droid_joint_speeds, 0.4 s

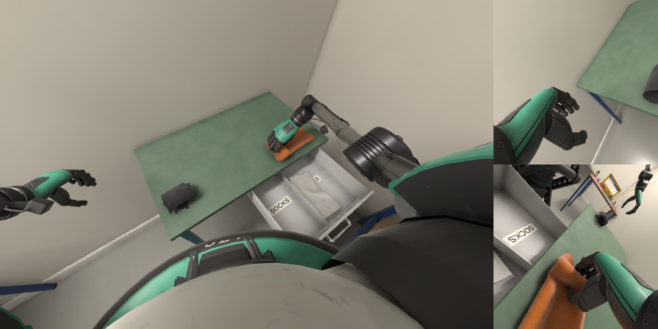R joints 45 29 -35 39 82 -86 -125, 500 -283 821, 15 7 -99, -38 93 1, 29, tips 15 29 123, 21 73 124, 4 72 124, -12 72 122, -27 74 109. L joints 9 104 -46 118 38 -12 55, 386 401 950, 9 -1 -100, -98 18 -9, 44, tips 15 -17 124, 21 -76 125, 4 -77 125, -12 -77 122, -28 -79 109. Torso joints 372. Base. Head -14 56. Camera 77 -17 1416, 52 -14 -84, -25 -97 1

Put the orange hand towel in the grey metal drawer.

[0.00, 0.04, 0.01, 0.10, 0.01, -0.04, 0.07, 0.92, 0.000, 0.010, -0.001, -0.001, -0.012, 0.000, 0.000, -0.007, 0.000, 0.000, -0.009, 0.000, 0.000, -0.011, 0.000, 0.00, 0.00, 0.00, 0.00, 0.00, 0.00, 0.00, 0.54, 0.000, 0.000, 0.000, 0.000, 0.000, 0.000, 0.000, 0.000, 0.000, 0.000, 0.000, 0.000, 0.000, 0.000, 0.000, 0.000, 0.000, 0.000, 0.000, 0.00, 0.00]
